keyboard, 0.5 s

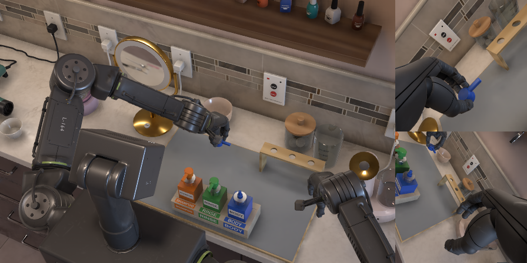R 203 1057 709, 0 100 1, -5 -1 100, 46, tips 12 10 104, 20 68 105, 5 69 106, -8 34 55, -18 33 50. L -14 1162 995, 0 100 0, -59 0 -81, 17, tips 12 -24 104, 20 -53 106, 5 -54 105, -8 -36 47, -18 -35 43. Base. Camera 2192, -5 75 66, 100 6 0

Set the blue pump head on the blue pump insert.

R> x1 L> d11 r12 s36 e20 x15
